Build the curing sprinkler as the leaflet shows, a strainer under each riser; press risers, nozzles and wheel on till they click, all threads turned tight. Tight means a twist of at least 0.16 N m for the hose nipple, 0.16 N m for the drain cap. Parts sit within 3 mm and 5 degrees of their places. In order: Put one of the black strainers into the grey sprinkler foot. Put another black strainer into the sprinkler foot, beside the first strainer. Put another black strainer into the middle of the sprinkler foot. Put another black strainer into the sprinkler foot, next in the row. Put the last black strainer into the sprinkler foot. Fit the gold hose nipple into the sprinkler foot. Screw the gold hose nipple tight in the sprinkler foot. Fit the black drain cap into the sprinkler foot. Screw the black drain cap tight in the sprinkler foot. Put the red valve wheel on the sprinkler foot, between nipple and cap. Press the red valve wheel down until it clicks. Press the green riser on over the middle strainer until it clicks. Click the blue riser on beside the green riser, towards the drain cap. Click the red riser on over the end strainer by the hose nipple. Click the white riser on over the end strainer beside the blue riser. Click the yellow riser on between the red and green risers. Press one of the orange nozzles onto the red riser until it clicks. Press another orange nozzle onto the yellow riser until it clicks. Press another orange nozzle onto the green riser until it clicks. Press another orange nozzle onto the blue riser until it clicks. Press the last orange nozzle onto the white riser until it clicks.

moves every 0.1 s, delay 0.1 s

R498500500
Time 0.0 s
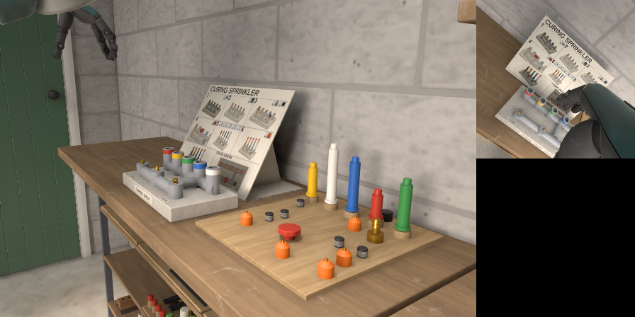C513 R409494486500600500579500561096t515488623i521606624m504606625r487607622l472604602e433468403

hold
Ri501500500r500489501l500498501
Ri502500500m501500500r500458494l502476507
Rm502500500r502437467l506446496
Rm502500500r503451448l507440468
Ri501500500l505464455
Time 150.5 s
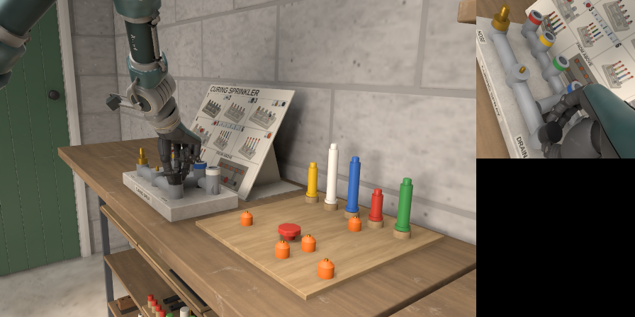C513 R463561462499600500534500594021t515529624i523565625m506565625r490540560l479540555e461456379

R499499500500554499500
R500499500500555499500
R500499500500555500500r500501499l500501498e507517544
R500499500499555500500
R500499500499555500500
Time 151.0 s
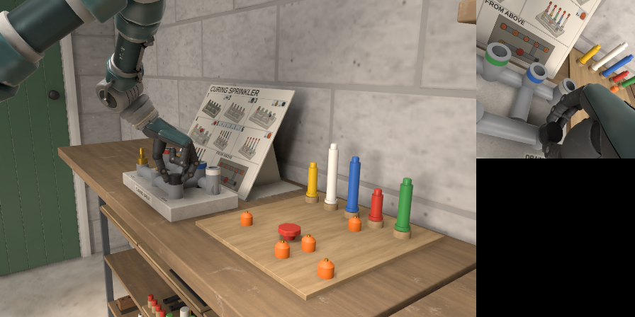C513 R463561462500600501598500521021t514529624i523565625m506565625r490541557l478541552e467465393

R500499499500555501500r500501499e501518537
R500499499500554500500
R500499499500554500500
R500500499500555501500e501518520
R500500499500555501500
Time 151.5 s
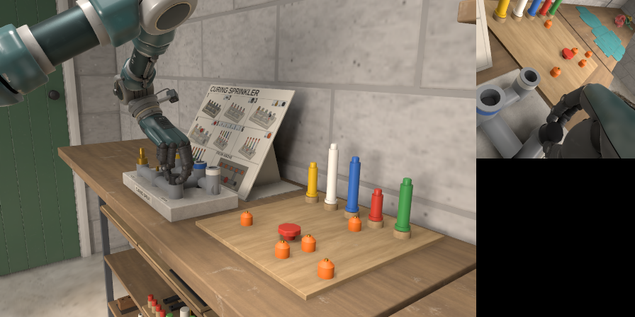C513 R463561463500600501575500433021t513529624i523565625m506566625r490542556l478541551e468475410

R499500499500555500500
R499500499500555500500
R499499499501555501500
R499499498501554501500t505525491r499501499
R499499498501554500500
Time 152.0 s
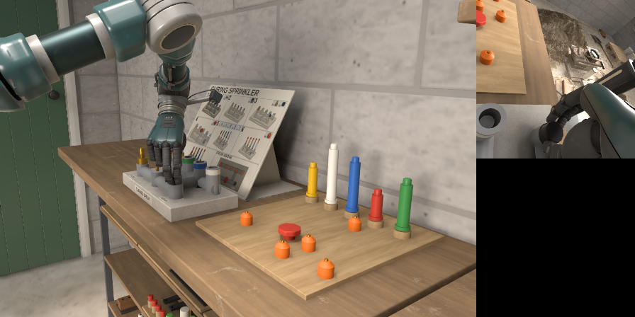C513 R464561462500600500488500401021t513529624i524565625m506566625r490542556l478541551e469481414

R500499499500554500500
R500499499501554500500
R500499499501553500500
R499499499501553500500
R499498499501554500500t508524491i498488496
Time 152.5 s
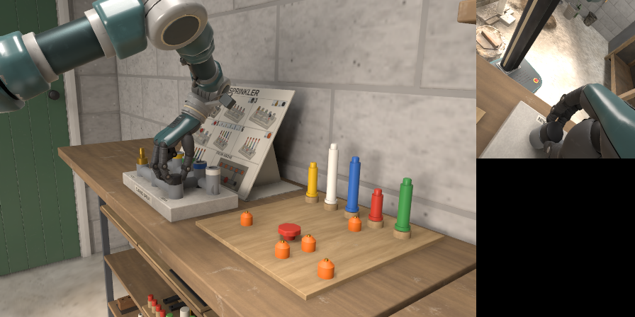C513 R464561462500600500413500452021t511530624i524565625m506566625r490543556l478541551e471479405

R499498498501549500500
R500498498501539500500t512523492
R500498499501525500500
Rt516523492m499488495
hold
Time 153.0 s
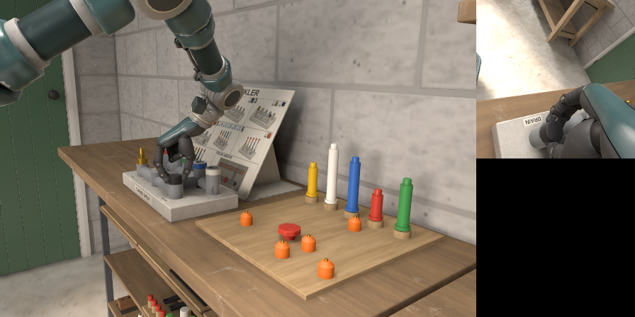C513 R464561462500600500403500523019t507531623i524564625m507566625r490543556l478541551e469469394

Rt517522492
hold
Rt514517495i498492497m499491497
Rt505506499i499497499m500497499
Rt500499500i500501500m500501500
R499499499t500499500m500501500
Rt500498500i500501500m500501500
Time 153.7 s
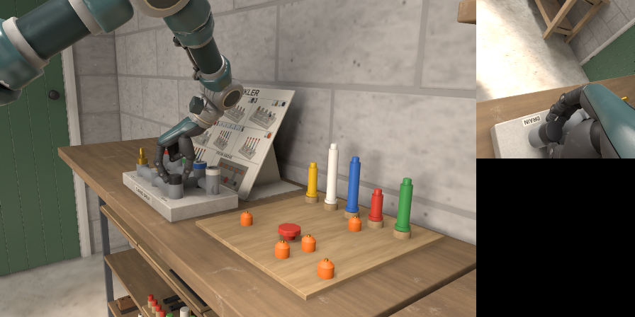C513 R464561463500600501403500525022t507530623i525566625m507567625r490543556l478541551e469469394

R499499499500501500500t500498500i500502500m500502500
Rt502493500i499505500m500505500r500499501l500499501
Rt505487501i499512500m500511500r500499502
Rt506486501i499513500m499512500r500500505l500499504
Rt505491501i499508500m499507500r500499504l501499504
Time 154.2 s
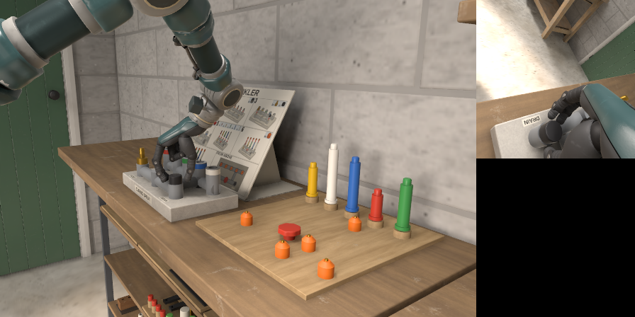C513 R464561462500600501403500526042t510520624i524576625m507576625r490542557l478540552e469469394

Rr500499507l501499506
R499500499t502498500
Rr500499503l501500504
Rr500500502
R499499499r500500501
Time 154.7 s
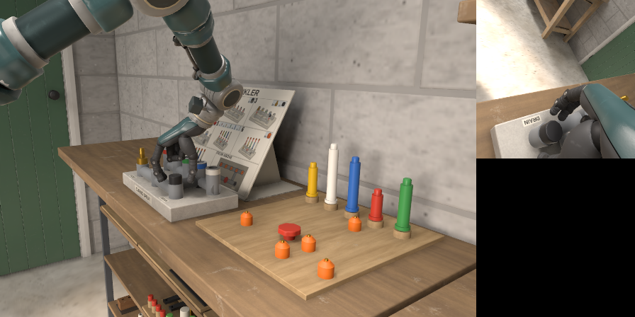C513 R464561462500600501403500526053t515513624i523581625m506581625r490540565l479539559e469469394

R499494499
R500487498500499500500
R503478496500494500500
R509473492500486500500
R519478485500473499500
R527488480500463499500
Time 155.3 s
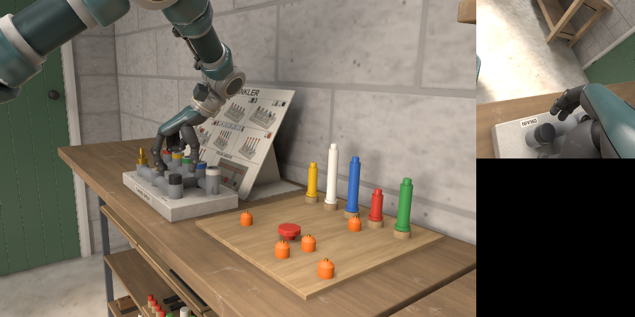C513 R465554461500600501401500517053t515513624i523581625m506581625r490541566l479539560e468467393

R530497478499457500500
R528500479499455500500
R525502481499454499500
R523502482499454499500
R522503483499454499500
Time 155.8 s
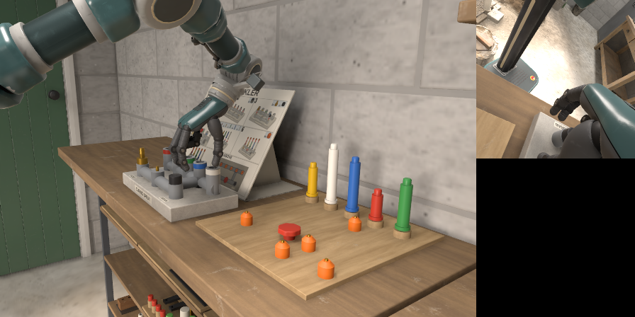C513 R478551452500600502411501455053t515513624i523581625m506581625r490541566l479539560e471473397

R521504483499454499500
R521505484499454499500
R521505484499454499500
R520505484499454499500
R520505483499454499500
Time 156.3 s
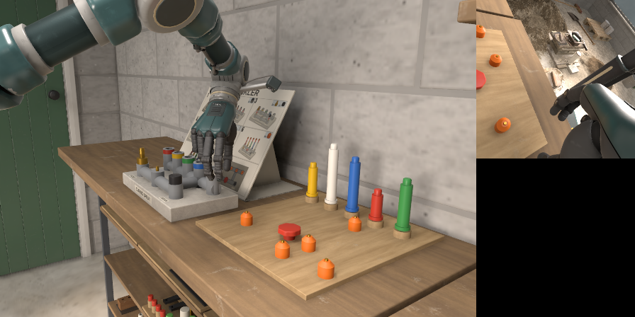C513 R491553444500600501477501403053t515513624i523581625m506581625r490541566l479539560e471473398

R520505484500454499500
R521505484500454499500
R521505484500454499500
R521506483499455499500
R522507482499455500500
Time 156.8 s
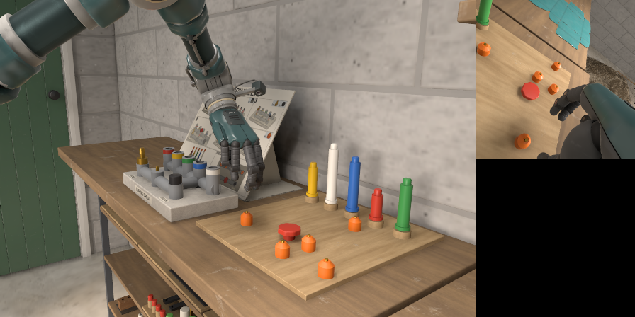C513 R502556436500600501554501416053t515513624i523581625m506581625r490541566l479539560e468466387

R523508482500454500500
R525509481500454499500
R526511480500456499500
R525512480500462499500
R523513482500469500500e501509473
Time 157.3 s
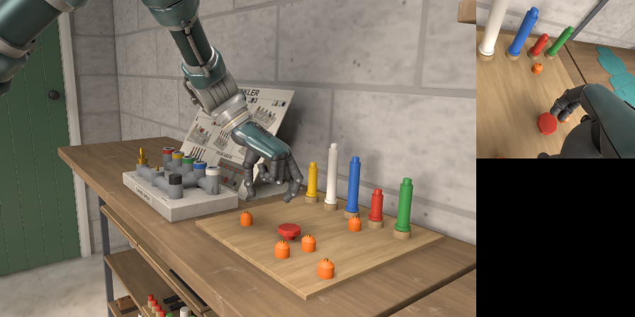C513 R515560428500600500598500479053t515513624i523581625m506581625r490541566l479539560e464462370

R516512487500479500500
R509510493501487500500
R503505498501494499500
hold
hold
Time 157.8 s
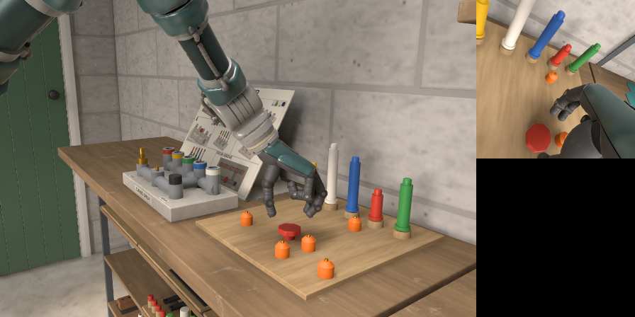C513 R523565422500600501599500513053t515513624i523581625m506581625r490541566l479539560e464465362

hold
hold
R498503501
R498508501
R498515502499500500500
R498519502
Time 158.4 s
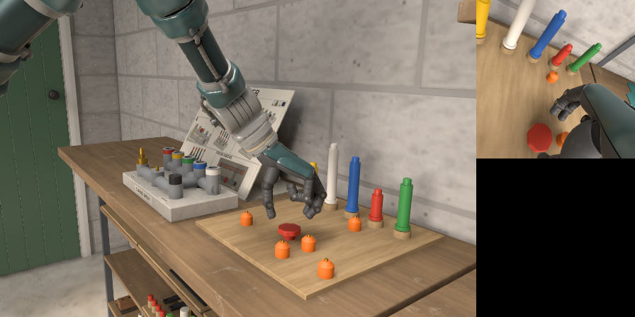C513 R523567422500600501599500513053t515513624i523581625m506581625r490541566l479539560e465466362

R498517501
R498511500
R499505500
hold
hold
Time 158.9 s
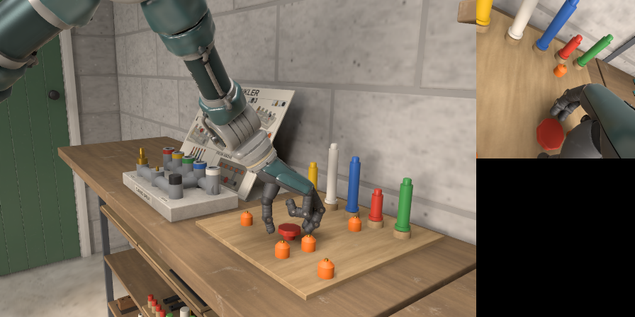C513 R523574423500600500599500513053t515513624i523581625m506581625r490541566l479539560e468469364

hold
R498499500500500501500t500506500i500494500m500495500
Rt500511500i500489500m500489500
R499499500t500504500i500499500m500499500l500500499
Ri500499500m500499500l500499500
Rt500502500i500498500m500498500
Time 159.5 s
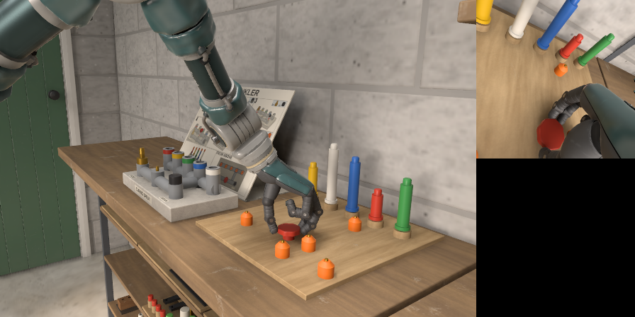C513 R522574423499600500599501513041t515519624i524574625m506574625r490541566l479539560e468469364

Rt501507499i500495499m500494499r500500498l500500499
Rt501511498i500494499m500494498r500500497l501500497
Rt501511498r500500497
R499497500i499494499m500494498r500500497l501501497
R499492500m500494499r500500497
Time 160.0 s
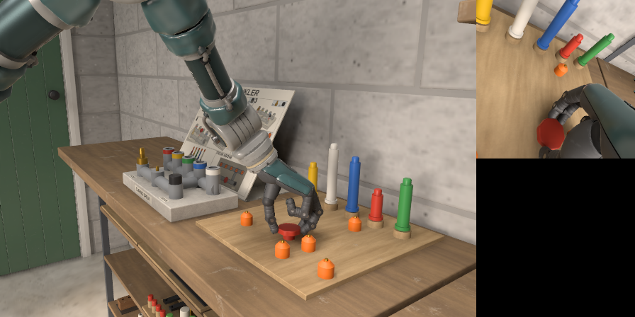C513 R523574423499600500599501513038t515520624i524573625m506573625r490540563l479539557e468469364

R496483503r500500497l501500498
R491473507500499499500t500511498r500501497l500500498
R483467514500498499500
R474466522500497500500r500501497l500500498e489485500
R466470529500496501500e492488503
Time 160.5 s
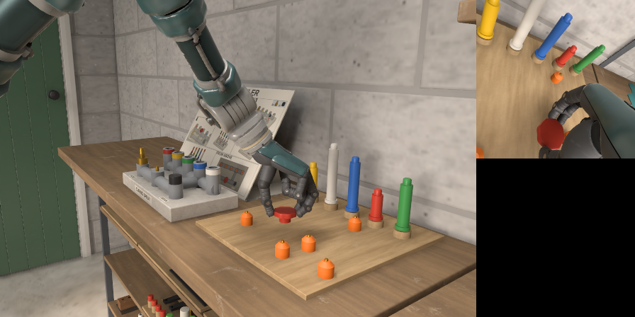C513 R521566424500600500599500514038t515520624i524573625m506573625r490541559l479540554e464463363

R462475533500495501500r500501498l500501498e494491507
R460480535500494500500e497493511
R459484535500494500500e504503508
R459486536500494500500e511510507
R459489536500493501500r499501499l500501499e516518508
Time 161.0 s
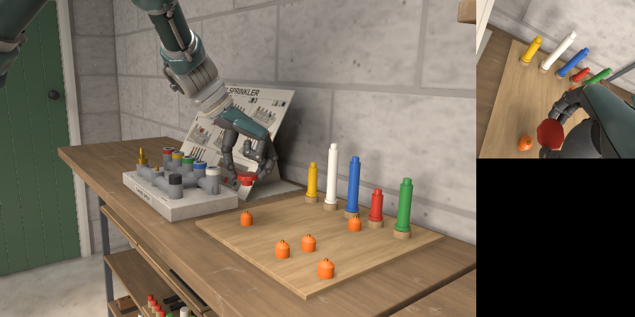C513 R501552441500600500597500523038t515520624i524573625m506573625r490542556l478541551e460459366

R458490536500493501500e518519513
R458491536500493501500e515516520
R457492537500494500500e512511528
R457494537500494500500
R457496537500494500500
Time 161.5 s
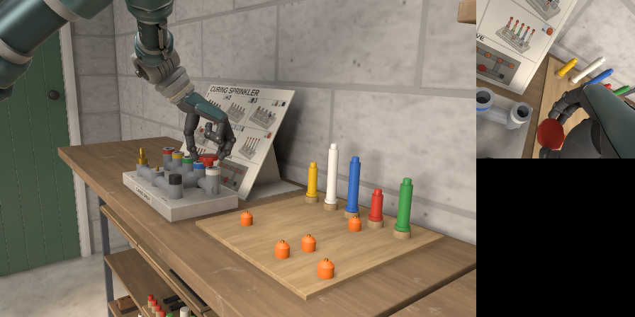C513 R480547459500600500594500534038t515520624i524573625m506573625r489543556l478542551e467466374

R458497536500494500500
R458500536501494500500
R458502536501495501500
R461507532500496501500
R466511527500497500500
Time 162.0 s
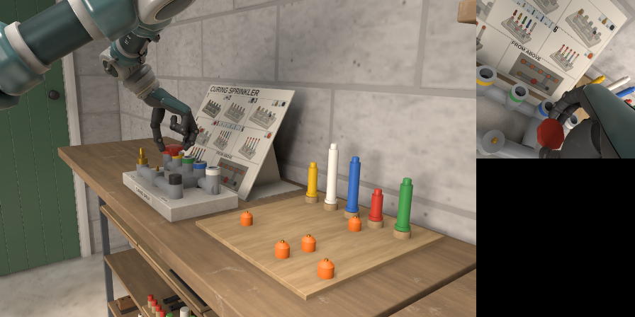C513 R459546477500600500590500543038t515520624i524573625m506573625r489543556l478542551e471473395

R476514519
R487513509501499500500
R496509502
hold
R499501499
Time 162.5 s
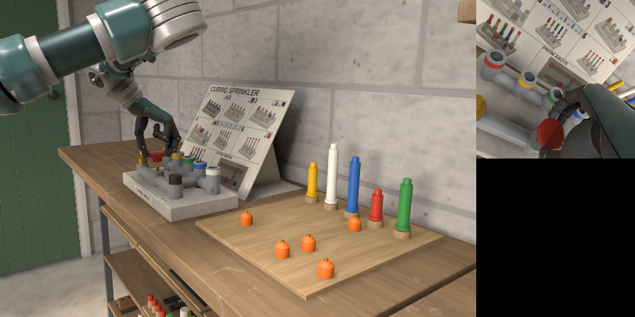C513 R449552486500600500589500545038t515520624i524573625m506573625r489543556l478542551e472481408

hold
hold
R499499498
hold
R499500497
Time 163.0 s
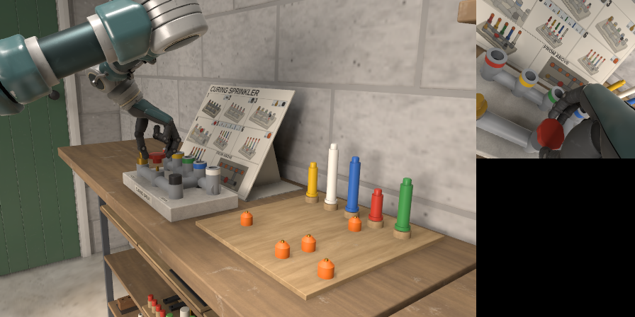C513 R449553486500600500589500545038t515520624i524573625m506573625r489543556l478542551e472482408

R499502498
R499504498
R499506498
R499508499
R499509499
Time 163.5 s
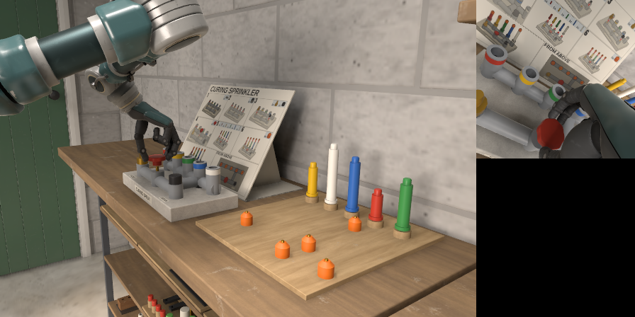C513 R449554485500600500589500545038t515520624i524573625m506573625r489543556l478542551e472482408

R499506499
hold
hold
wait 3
R499499498
hold
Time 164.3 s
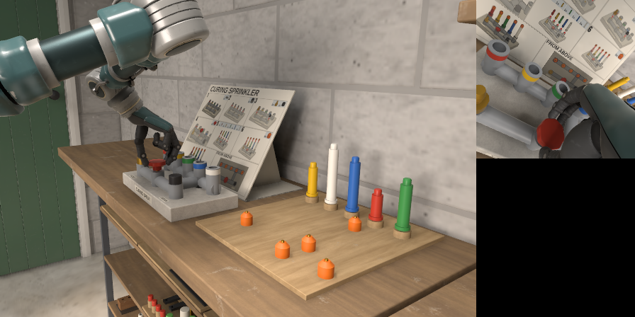C513 R449557485500600500589500545038t515520624i524573625m506573625r489543556l478542551e472483409

hold
hold
Rt500505499i500497500m500497499
Rt501500500i500499500m500499500
Rt500499500i500501500m500501500
R499500499t500499500i500502500m500502500
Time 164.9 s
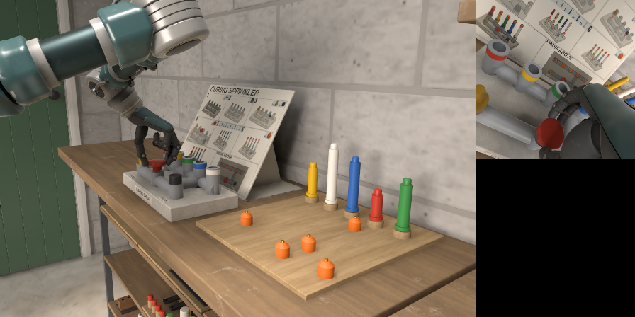C513 R449557485500600500589500545039t515519624i524573625m506573625r489543556l478542551e472483409

Rt500498500i500502500m500502500
Rt500497500i500503500m500503500
Rm500503500r500500501l500500501
Rr500499504l501499503
Ri500501500r501497505l501497504
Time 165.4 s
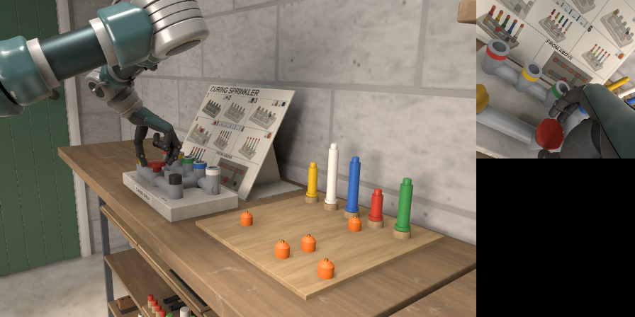C513 R448557485500600500589500545045t515517624i524576625m506577625r489543556l478542551e472483409

Rr500498506l500499504
Rr500500504l500499502
Rr500500504l501500502
R499497499r500500502l501500502
R499492498r500500502
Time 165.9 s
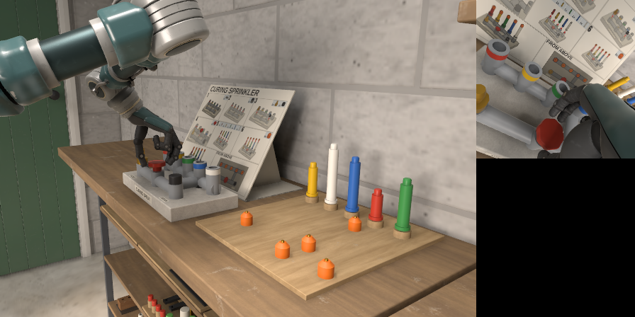C513 R449557485500600500589500545047t515516624i524578625m506578625r490541563l478539556e472483409

R499488498r500500502l500500502
R499487499
R496489498l500500502
R489493494
R483497491500499500500
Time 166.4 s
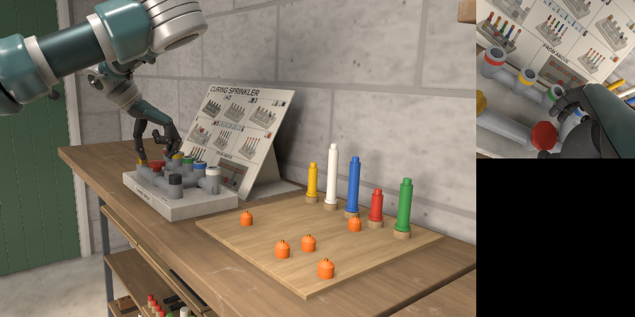C513 R448553485500600500589500545047t515516624i524578625m506578625r490540566l478539559e472481407

R481500490
R485503492
R492505495
R497508498
R499510499
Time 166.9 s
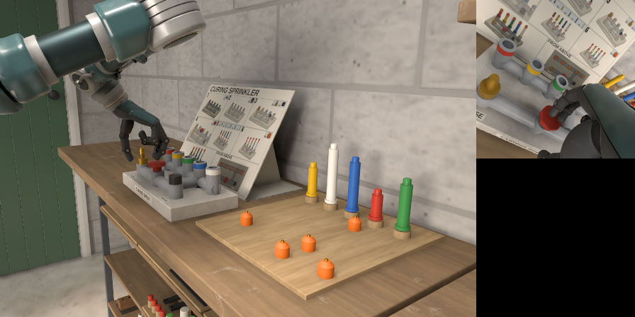C513 R441553481500600500589500546047t515516624i524578625m506578625r490540566l478539560e471481409

R499512499
R499513498i500501500
R499515498m500501501
Ri500502501
R499510498
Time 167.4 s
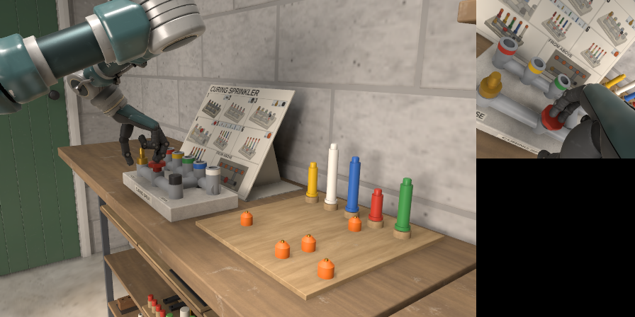C513 R441555482501600502589498546047t515516624i524577625m506577624r490540566l478539560e471482410

R499503498m500502502
R499495498i500503501
R499488498m500502502
R499486499i500501500
R498490498i500499500m500499499
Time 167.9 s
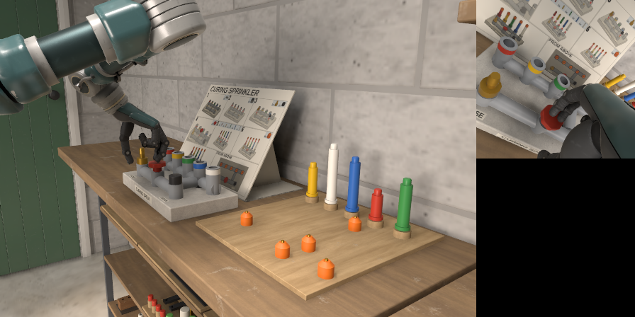C513 R442554482500600500589500546049t515516624i524580626m506579626r490540566l478539560e471481409

hold
R499499499
hold
R500499499t500503500i500497500m500497500
R503497497t500505500i500494500m500495500
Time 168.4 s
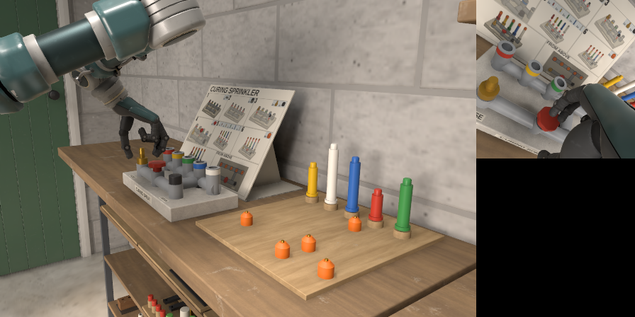C513 R441551481500600500589500546048t515516624i524579626m506578625r490540566l478539560e471480408

R509494495m500495500
R519492490t500504500i500494500m500495500
R531491485500501500500t500503500m500496500
R541492481501502500500t500503500
R547492478501502500500t500503499i500497499r500500499
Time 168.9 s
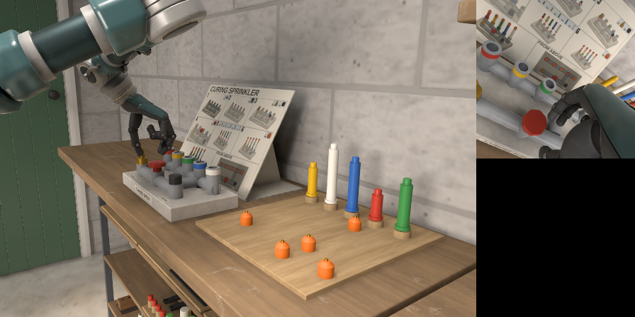C513 R449549478499600500589501546034t515521624i524570626m506571625r490540566l478539560e472477400

R550493477500503500500t500501500i500500499r500500499
R551494476t500501500i500499500m500499500
R551495477500503499500t500505499i500498500m500497499r500500499l501500498
R551495477500503499500t500510498i499495499m500495498r500500497
R551496477500504499500t499499500i500502500m500501500r500500501l500500501
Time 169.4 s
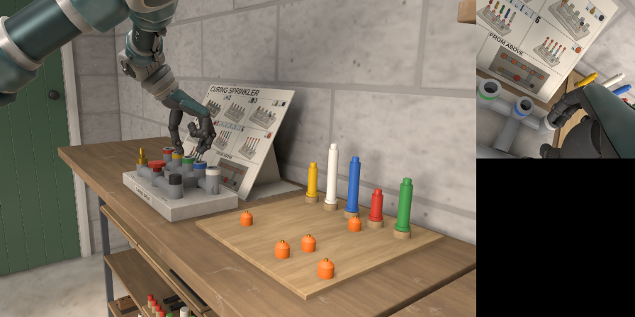C513 R474546468499600500591501542029t516525624i524568625m506569625r490540565l479539559e470469380

R551496477500504499500t499495501
R550496477500504499500l500500501
R550497477500504500500t500498501
R550497477500504500500
R551497477500504499500
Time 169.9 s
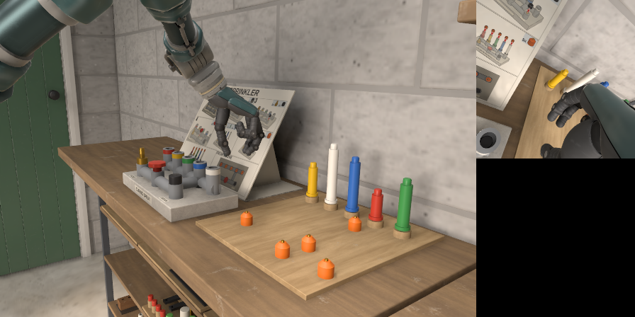C513 R501544457499600500593501536031t514524624i524570625m506569625r490540566l479539560e467467368

R550497478500503499500
R550497478500503499500
R550498478500504500500e509515497
R550498478500504499500e510517499
R550499478500504499500
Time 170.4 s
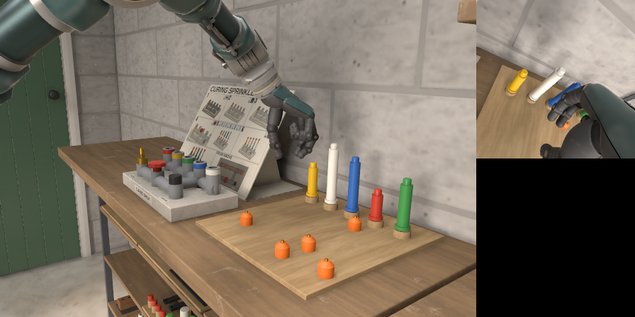C513 R525543447499600500595501531031t515524624i524570625m506569625r490540566l479539559e469471364

R550499478500503499500
R550498478500503499500
R550499478500503499500
R550500478500503499500
R549501479
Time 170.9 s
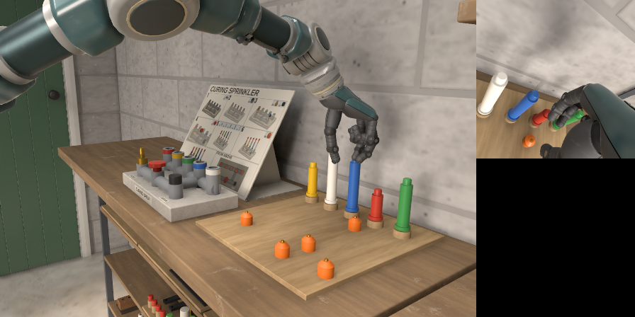C513 R551543436499600501597501526031t515524624i524570625m506569625r490540566l479539559e474480366

R544502481500502499500
R536503484
R524504489
R513504494
R504502497
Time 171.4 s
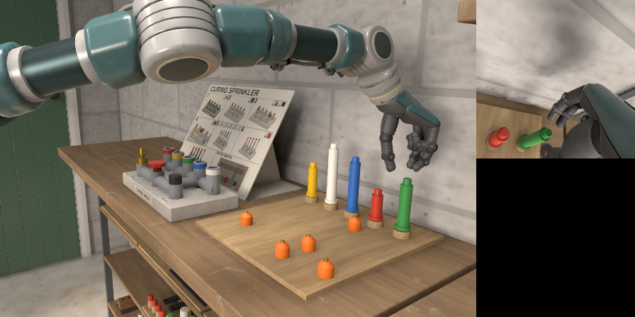C513 R575545426499600501597501523031t515524624i524570625m506569625r490540566l479539559e480492375

R500501499499501500500
hold
hold
R497499501500500499500
R497499500
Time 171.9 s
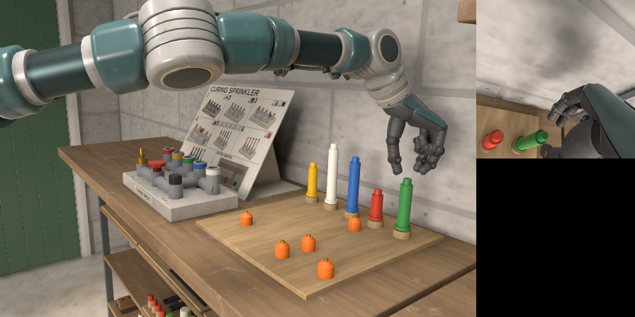C513 R577546425499600500598501522031t515524624i524570625m506569625r490540566l479539559e480494378

hold
R498499500
R498502501
R497507501
R497515500
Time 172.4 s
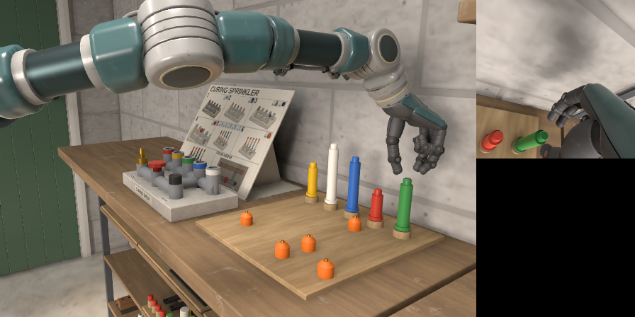C513 R577546425500600500598500522031t515524624i524570625m506569625r490540566l479539559e480494377

R497523500
R497525500
R497520500
R497511500
hold
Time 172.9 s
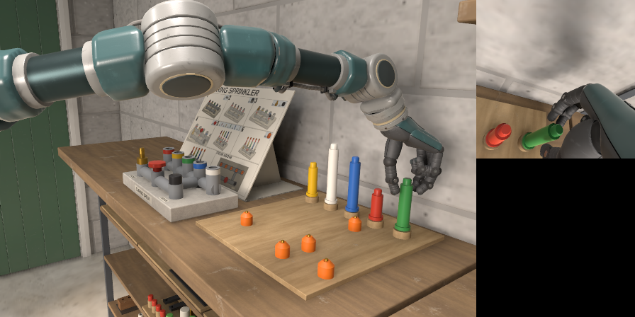C513 R576556425500600501598500522031t515524624i524570625m506569625r490540566l479539559e481497376

hold
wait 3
R497500501
hold
hold
hold
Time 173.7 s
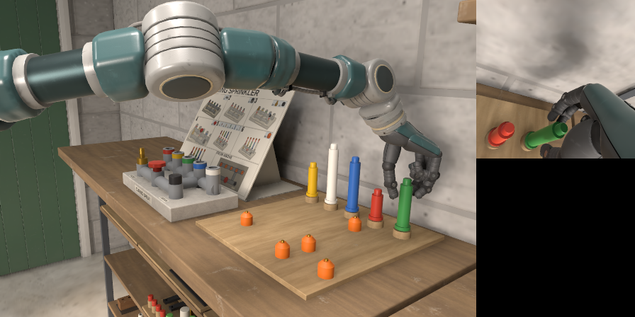C513 R576557425500600500598500522031t515524624i524570625m506569625r490540566l479539559e481497376

Rt500506500i500495500m500495500
Ri500490500m500490500
Rt500505500m500496500
Rt500504500m500495500
Rt500501500i499500500m500499500
Rt501505498i499499499m500498499r500500498l500500499
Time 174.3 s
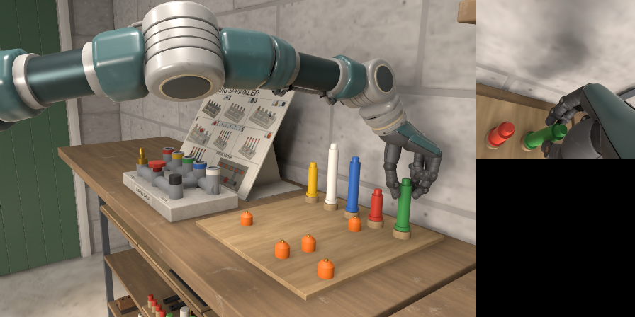C513 R576557425500600500598500522018t515529625i524561625m506563625r490540566l479539559e481497376

R498496500r500500497l500500497
R497491501t501506498i500496499m500497499r500500497
R496480501t500505499r500500497l501500498
R495468500l501501498
R488458501500499500500r500501498e496487495
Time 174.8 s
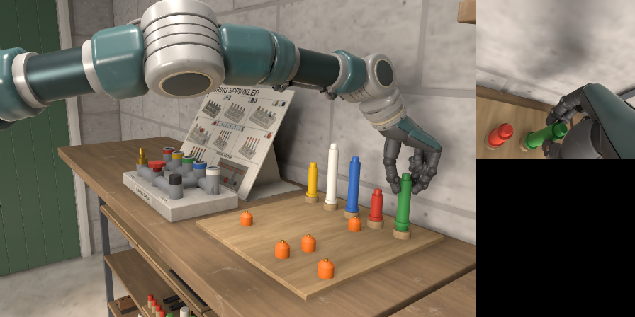C513 R576554426500600500598500522016t515530624i524561625m506562625r490540563l479539557e480496376

R476455504500497500500
R463458509500496500500t501506499r500501498l500500499
R454465512500496500500t501507498m500497499l500500498
R449474516501496501500t501508498m500496499r500501498
R447481519501495501500
